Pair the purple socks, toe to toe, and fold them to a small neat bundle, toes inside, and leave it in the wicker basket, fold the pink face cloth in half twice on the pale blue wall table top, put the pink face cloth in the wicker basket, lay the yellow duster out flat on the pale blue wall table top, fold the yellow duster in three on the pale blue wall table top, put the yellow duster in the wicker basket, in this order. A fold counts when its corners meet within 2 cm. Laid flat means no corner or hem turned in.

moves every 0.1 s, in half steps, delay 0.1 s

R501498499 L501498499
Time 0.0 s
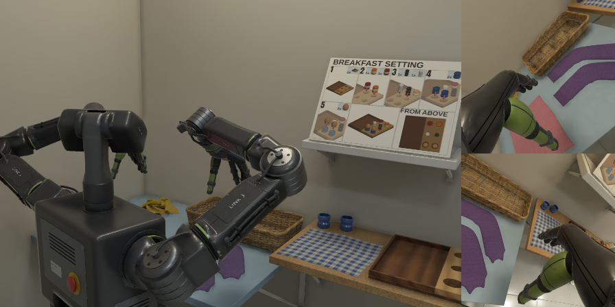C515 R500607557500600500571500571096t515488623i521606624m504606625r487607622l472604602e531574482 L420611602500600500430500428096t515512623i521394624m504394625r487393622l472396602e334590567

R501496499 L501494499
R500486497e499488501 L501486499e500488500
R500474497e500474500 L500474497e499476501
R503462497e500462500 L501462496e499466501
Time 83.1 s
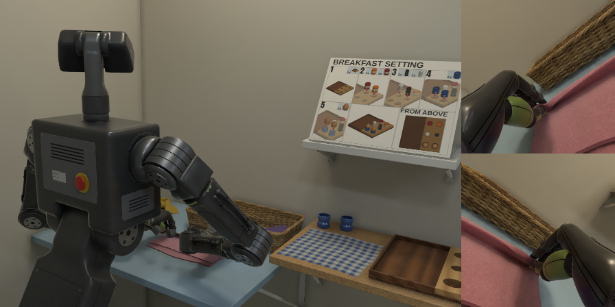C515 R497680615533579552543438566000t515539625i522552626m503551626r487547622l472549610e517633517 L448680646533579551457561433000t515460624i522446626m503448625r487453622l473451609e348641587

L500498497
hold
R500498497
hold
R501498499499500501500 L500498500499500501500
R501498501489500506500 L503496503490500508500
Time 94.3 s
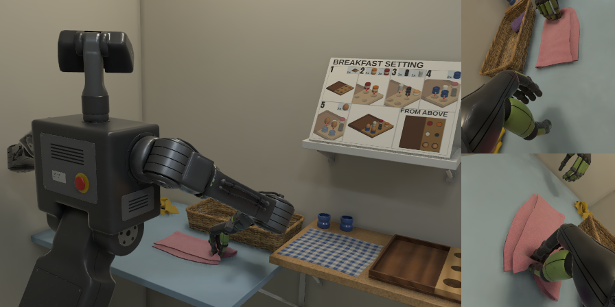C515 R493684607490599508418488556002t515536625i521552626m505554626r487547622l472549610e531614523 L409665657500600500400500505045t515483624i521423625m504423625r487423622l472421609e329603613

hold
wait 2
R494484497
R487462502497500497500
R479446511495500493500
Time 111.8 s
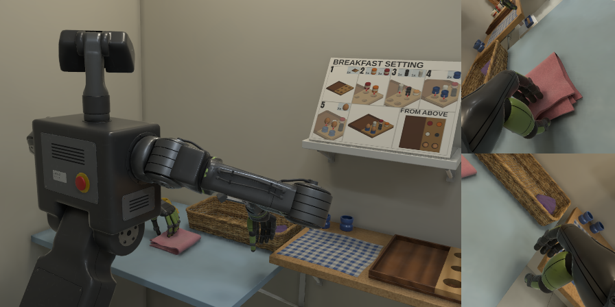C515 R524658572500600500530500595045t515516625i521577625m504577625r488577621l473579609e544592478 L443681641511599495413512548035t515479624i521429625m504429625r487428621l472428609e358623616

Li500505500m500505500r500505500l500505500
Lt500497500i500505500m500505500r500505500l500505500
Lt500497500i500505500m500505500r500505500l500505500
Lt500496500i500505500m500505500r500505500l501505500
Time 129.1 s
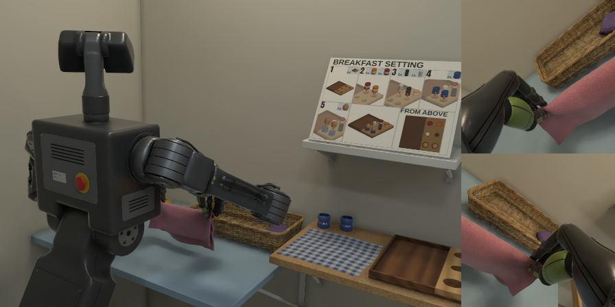C515 R487646606513597520553476581000t516534624i521549625m503548626r488547621l473549609e529611530 L440646636513597520447524418000t515465624i522449626m502451626r487453621l472451609e346626608

hold
hold
hold
hold
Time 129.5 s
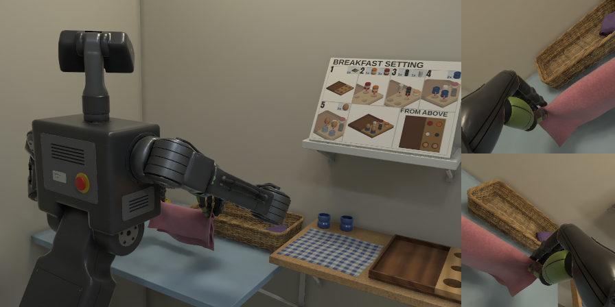C515 R487646606513597520553476581000t516534624i521549625m503548626r488547621l473549609e529611530 L440646636513597520447524419000t515465624i522449626m502451626r487453621l472451609e346626608

hold
hold
hold
hold
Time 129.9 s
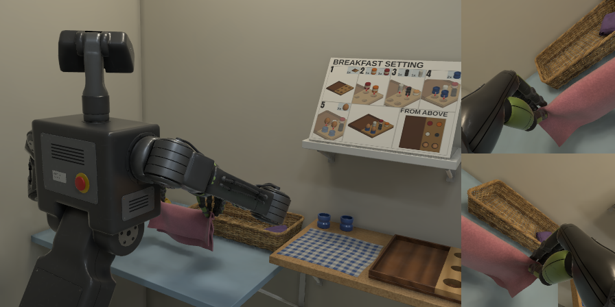C515 R487646606513597520553476581000t516534624i521549625m503548626r488547621l473549609e529611530 L440646636513597520447524419000t515465624i522449626m502451626r487453621l472451609e346626608

hold
hold
hold
hold
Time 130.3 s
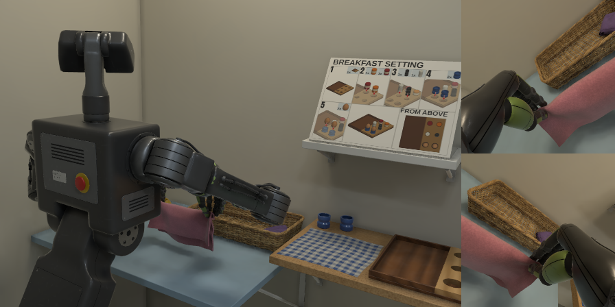C515 R487646606513597520553476581000t516534624i521549625m503548626r488547621l473549609e529611530 L440646636513597520447524419000t515465624i522449626m502451626r487453621l472451609e346626608

hold
hold
hold
hold
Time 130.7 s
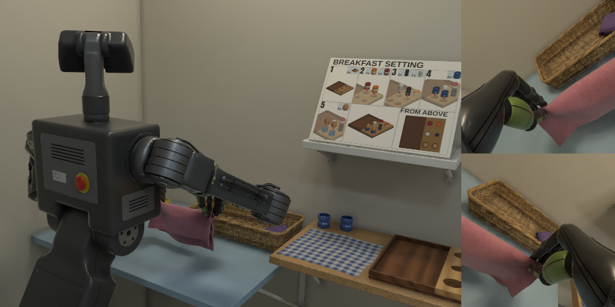C515 R487646606513597520553476581000t516534624i521549625m503548626r488547621l473549609e529611530 L440646636513597520447524419000t515465624i522449626m502451626r487453621l472451609e346626608

hold
R504512504497500500500 L504512504499500501500
R506526508493498502500 L507526507494500503500e510500504
R498532493490498505500 L500530494492500506500
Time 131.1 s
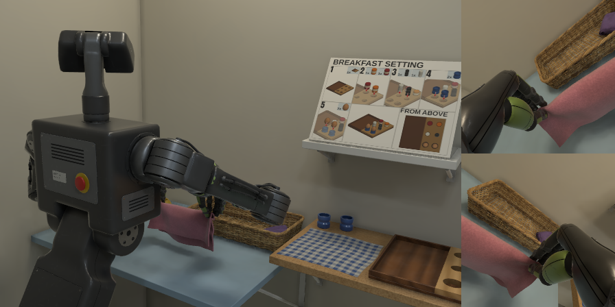C515 R488648607513597518553478582000t516534624i521549625m503548626r488547621l473549609e529612530 L441648637512597519447522418000t515465624i522449626m502451626r487453621l472451609e347626608

R488528475492500506500 L486526477492498506500
R480524466492500506500 L479524467492498506500
R479522464492500506500 L479522464492500506500
R481518467490500505500 L480518466489500506500
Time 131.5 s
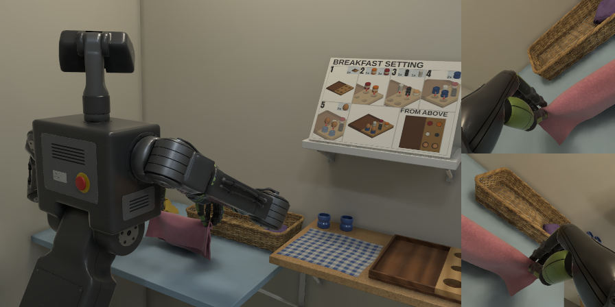C515 R484654602508599512554486583000t516534624i521549625m503548626r488547621l473549609e528615528 L438654632508599512447515417000t515465625i522449626m502451626r487453621l472451609e345627606

R483514468489500506500e498504496 L482514470489500506500
R485510472489500506500e499502499 L485510472490500508500
R486508477492500506500e499504499 L488508475492500506500
R491504483 L492504485494500503500
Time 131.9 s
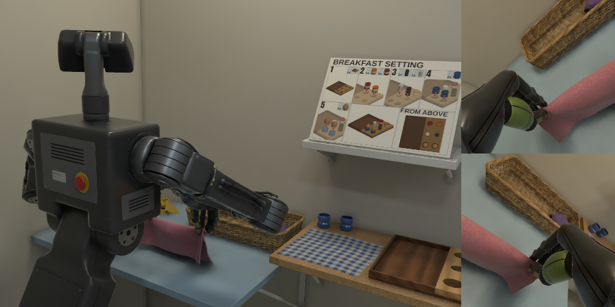C515 R481658596504600505554493584000t516534624i521549625m503548626r488547621l473549609e527616527 L434657627503600506446507416000t515465625i522449626m502451626r487453621l472451609e343627605

L495500493
hold
hold
hold
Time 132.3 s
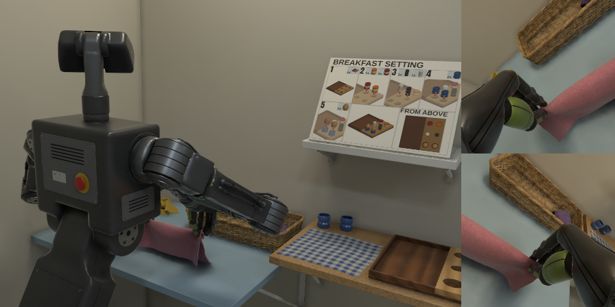C515 R480658594503600503554496584000t516534624i521549625m503548626r488547621l473549609e527617527 L433658624502600503446504416000t515465625i522449626m502451626r487453621l472451609e343627605

hold
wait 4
R503504503489500506500 L504502504489500506500
R505512510478500512500 L508510510481500512500
R511516518475500515500 L512516519478500515500
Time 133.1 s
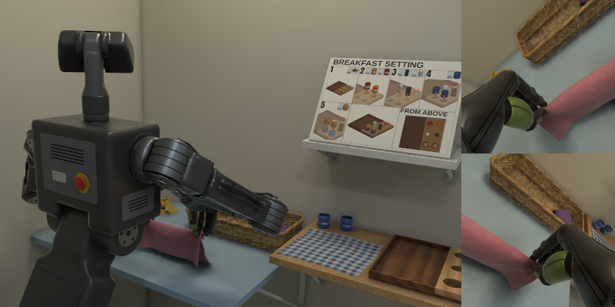C515 R480659594501600500554500584000t516534624i521549625m503548626r488547621l473549609e527617527 L433659625500600500446500416000t515465625i522449626m502452626r487453621l472451609e344627606

R517518523478500515500 L515518525478500515500
R517520523484500512500 L517518523483500509500
R514522521492500506500 L515520519490500505500
R511520515500500500500 L509522514499500501500
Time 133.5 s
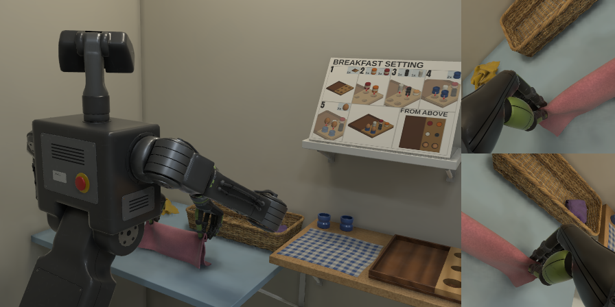C515 R482664599490598483553519582000t516534624i521549625m503547626r488547621l473549609e527616530 L436663629490598485447482417000t515465625i522449626m502452626r487453621l472451609e352628610

R506520508506500497500 L508520510506500497500
R503512503 L503512506
L500502500
hold
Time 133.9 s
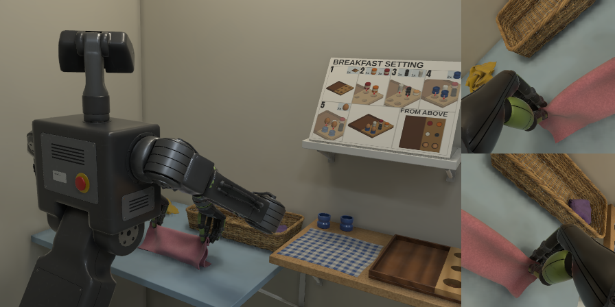C515 R484668602491598485553518583000t516534624i521549625m503547626r488547621l473549609e526617530 L438668632490598485446482417000t515465625i522449626m502452626r487453621l472451609e353629609

hold
hold
R489498482506500497500 L489500479506500497500
R479498464511500494500e505508483 L477500463511500494500
R472502453515500492500e503512479 L471502452512500492500
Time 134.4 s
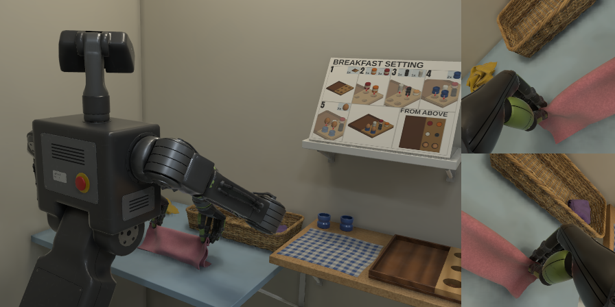C515 R483668599492599487554515583000t516534624i521549625m503547626r488547621l473549609e526618528 L436668630492599488446486417000t515465625i522449626m502452626r487453621l472451609e349629607

R471508452517502491500 L469508450514500491500
R472516453514500491500 L472516453514500491500
R474522457512500492500 L475522456514500491500
R478526461512500492500 L478526461512500492500e460496469
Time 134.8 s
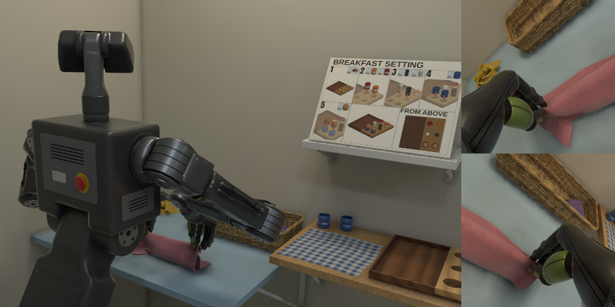C515 R477670591498600498555503584000t516534624i521549625m503548626r488547621l473549609e525622524 L430670621498600498446497416000t515465624i522449626m502452626r487453621l472451609e341629601

R480528466511500494500 L481526464510500492500
R485526472508500494500 L483526471508502494500
R488522478507500495500 L488524478507502495500
R492512488 L494514486
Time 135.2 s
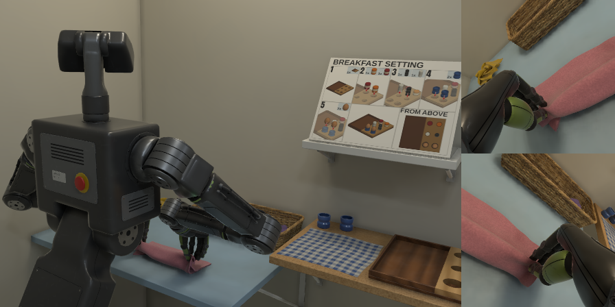C515 R473677584504600506554492584000t516534624i521549625m503548626r488547621l473549609e522628519 L426677614505600506445508417000t515465624i522449626m502452626r487453621l472451609e332629593

hold
hold
hold
hold
